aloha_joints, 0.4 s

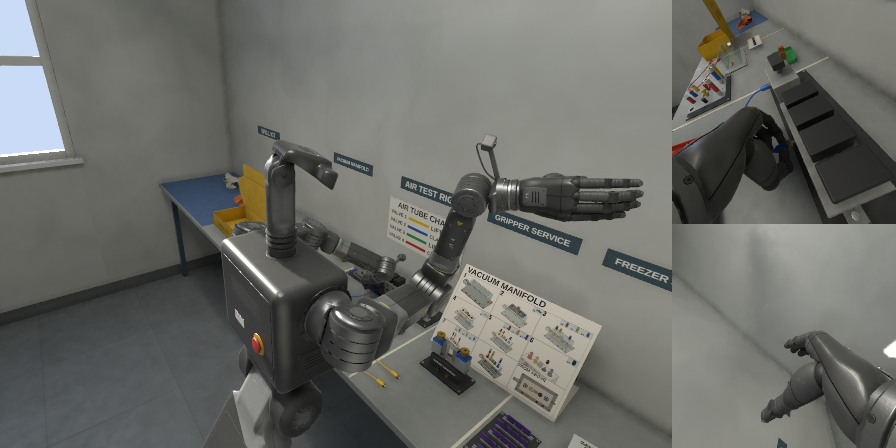R joints 75 -15 12 117 -72 -66 68, 415 -408 729, 86 -50 10, -51 -83 21, 96, tips 15 -12 123, 21 106 124, 4 106 125, -13 107 122, -28 104 102. L joints 71 27 -100 64 43 -82 148, 589 304 32, 31 0 -95, 1 -100 0, 0, tips 17 -37 105, 19 -57 107, 7 -45 63, -10 -43 56, -22 -42 51. Torso joints 368. Base. Camera -344 -636 924, 55 73 -41, 81 -59 3
[1.231, 0.478, -1.753, 1.111, 0.758, -1.431, 2.575, 0.00, 0.017, -0.037, 0.105, 0.019, -0.057, 0.107, 0.007, -0.045, 0.063, -0.010, -0.043, 0.056, -0.022, -0.042, 0.051, 1.306, -0.259, 0.208, 2.037, -1.256, -1.149, 1.195, 1.00, 0.015, -0.012, 0.123, 0.021, 0.106, 0.124, 0.004, 0.106, 0.125, -0.013, 0.107, 0.122, -0.028, 0.104, 0.102, 0.368, 0.000, 0.000, 0.000]

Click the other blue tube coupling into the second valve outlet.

[1.237, 0.452, -1.744, 1.070, 0.766, -1.435, 2.560, 0.00, 0.021, -0.061, 0.088, 0.025, -0.031, 0.085, 0.007, -0.045, 0.063, -0.010, -0.043, 0.056, -0.021, -0.042, 0.051, 1.305, -0.259, 0.209, 2.036, -1.256, -1.148, 1.196, 1.00, 0.015, -0.012, 0.123, 0.021, 0.106, 0.124, 0.004, 0.106, 0.125, -0.013, 0.107, 0.122, -0.028, 0.104, 0.102, 0.368, 0.000, 0.000, 0.000]
